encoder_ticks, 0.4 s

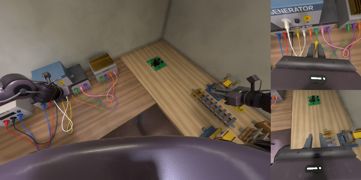R joints 18 122 -71 119 12 18 82, 387 -454 987, 65 31 -70, 43 -90 0, 24. L joints 77 87 -96 123 -52 -33 133, 450 371 941, 48 14 -87, 29 -96 0, 12. Torso joints 781. Base. Camera 122 -4 1477, 53 -3 -85, -6 -100 0
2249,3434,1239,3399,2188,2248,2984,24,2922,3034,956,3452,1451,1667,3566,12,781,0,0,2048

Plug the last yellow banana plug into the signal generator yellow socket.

2250,3435,1238,3400,2189,2248,2984,24,3001,2966,914,3363,1363,1663,3727,0,780,0,0,2048
